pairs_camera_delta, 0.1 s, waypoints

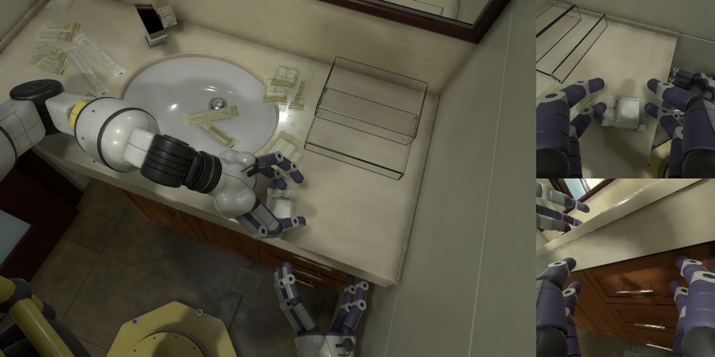R 147 273 987, 0 -88 47, 93 17 32, 202, tips 29 -117 235, 29 116 235, -29 116 235, -29 -116 235. L 51 59 895, 73 28 63, 1 91 -41, 88, tips 29 57 235, 29 -57 234, -29 -57 234, -29 57 234. Camera 1682, 2 -41 -91

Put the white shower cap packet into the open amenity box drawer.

R: position x=+0 y=+0 z=+0 | L: position x=+0 y=+0 z=+0 rotation rx=-0.1 ry=+0.0 rz=-0.2 grip=-10 thumb thumb_x=+0 thumb_y=-5 thumb_z=+0 index index_x=+0 index_y=+5 index_z=+0 middle middle_x=+0 middle_y=+5 middle_z=+0 ring ring_x=+0 ring_y=-5 ring_z=+0
